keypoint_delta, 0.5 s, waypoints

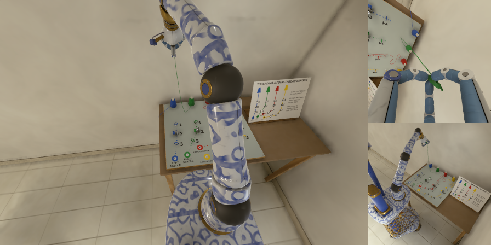R -54 280 672, -6 84 55, -8 -55 83, 10, tips 0 -12 132, 11 6 132, -12 6 132. Base. Head -6 51. Camera 1563, 0 78 62, 100 0 0

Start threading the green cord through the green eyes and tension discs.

R501498500499497504500502496t500500500i498500499m502500498 B500500500 E501500
